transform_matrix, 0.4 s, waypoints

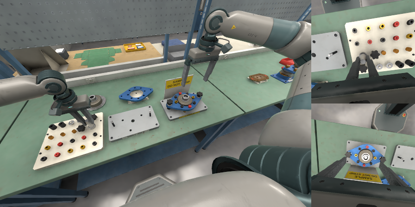R 500 -377 195, 1 0 -100, 0 100 0, 128. L 529 215 50, 0 0 -100, 0 100 0, 24. Base. Camera 130 -27 528, 63 -22 -74, -33 -95 0
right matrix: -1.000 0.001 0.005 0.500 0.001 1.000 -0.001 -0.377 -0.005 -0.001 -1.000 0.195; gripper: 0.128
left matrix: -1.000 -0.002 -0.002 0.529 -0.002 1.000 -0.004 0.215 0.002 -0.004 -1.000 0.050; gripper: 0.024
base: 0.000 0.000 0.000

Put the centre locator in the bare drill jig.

left matrix: -1.000 -0.002 0.001 0.529 -0.002 1.000 -0.006 0.215 -0.001 -0.006 -1.000 0.065; gripper: 0.000
base: 0.000 0.000 -0.001
